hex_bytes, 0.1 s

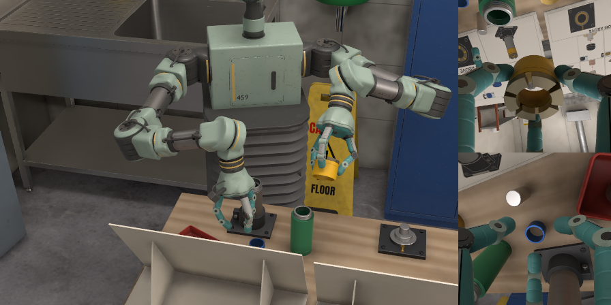R 7 1034 1242, 13 97 -20, -43 24 87, 49, tips 0 -33 146, 28 17 146, -29 16 146. L 217 900 1286, -26 66 -71, 96 25 -13, 51, tips 0 32 145, 29 -17 146, -30 -17 146. Camera 1151, -1 55 83, 100 2 0

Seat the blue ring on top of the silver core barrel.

79081E84A77482286DA75800800800800800800800800800800800800800800800BE4800800800800800800800800800
